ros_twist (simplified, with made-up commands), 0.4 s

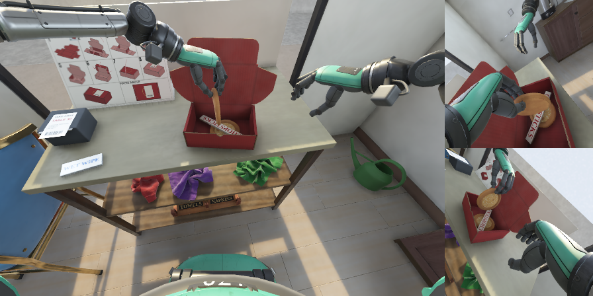R 512 -227 1003, 24 19 -95, 71 63 31, 50, tips 15 14 124, 21 79 125, 4 79 125, -12 80 122, -28 82 109. L 559 25 1009, 2 -23 -97, -24 94 -23, 9, tips 15 -35 124, 21 -59 125, 4 -59 125, -13 -59 122, -27 -62 109. Base. Head 0 45. Camera 135 0 1287, 62 0 -79, 0 -100 0

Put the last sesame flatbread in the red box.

right_twist: {linear: {x: 0.000, y: 0.000, z: 0.000}, angular: {x: 0.00, y: 0.00, z: 0.00}}
right_gripper: {position: 0.051}
right_thumb: {thumb_x: 0.000, thumb_y: 0.000, thumb_z: 0.000}
right_index: {index_x: 0.000, index_y: 0.000, index_z: 0.000}
right_middle: {middle_x: 0.000, middle_y: 0.000, middle_z: 0.000}
right_ring: {ring_x: 0.000, ring_y: 0.000, ring_z: 0.000}
right_little: {little_x: 0.000, little_y: 0.000, little_z: 0.000}
left_twist: {linear: {x: 0.006, y: -0.052, z: -0.003}, angular: {x: -0.05, y: -0.01, z: -0.06}}
left_gripper: {position: 0.009}
left_thumb: {thumb_x: 0.000, thumb_y: 0.000, thumb_z: 0.000}
left_index: {index_x: 0.000, index_y: 0.000, index_z: 0.000}
left_middle: {middle_x: 0.000, middle_y: 0.000, middle_z: 0.000}
left_ring: {ring_x: 0.000, ring_y: 0.000, ring_z: 0.000}
left_little: {little_x: 0.000, little_y: 0.000, little_z: 0.000}
cmd_vel: {linear: {x: 0.000, y: 0.000}, angular: {z: 0.000}}
head: {pan: 0.00, tilt: 0.00}
